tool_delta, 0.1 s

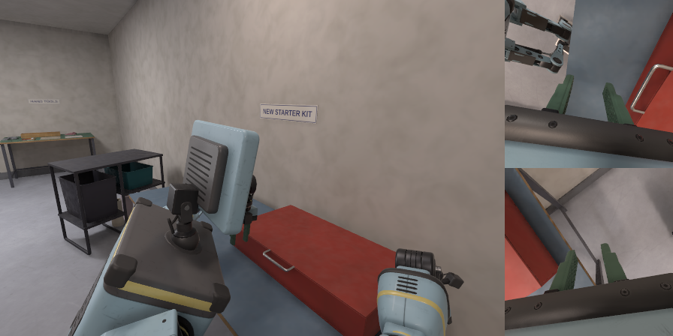R 434 546 502, 33 94 9, 28 -1 -96, 36. L -42 489 817, -8 99 -7, 80 10 59, 45. Base. Camera 1561, 0 26 97, 100 -1 0

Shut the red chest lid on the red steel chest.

R501499501500500500500 L501502500 B462486500
